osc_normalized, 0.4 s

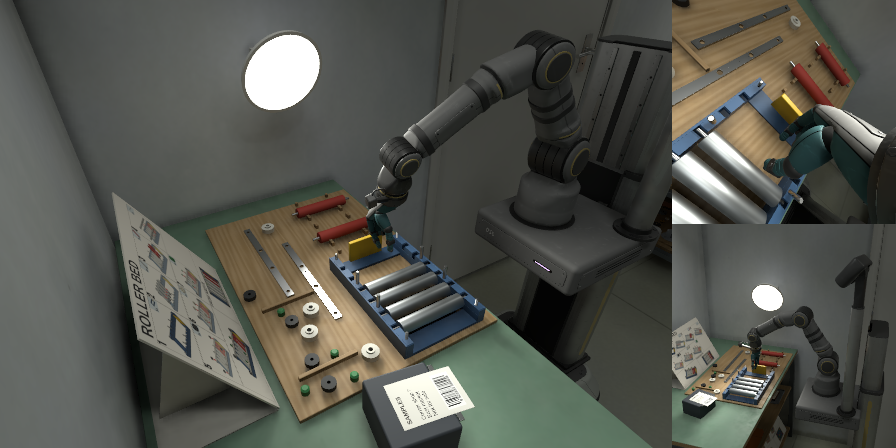R 482 -67 97, 0 39 -92, 2 -92 -39, 21, tips 13 16 104, 12 62 105, 5 37 59. Base. Camera 902 542 647, -37 -74 -55, -88 47 -4

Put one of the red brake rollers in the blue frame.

[-0.009, -0.577, 0.002, -0.248, -0.003, -0.018, 0.50, 0.000, 0.000, 0.000, 0.000, 0.000, 0.000, 0.000, -0.001, 0.006, 0.000, 0.000, 0.000]
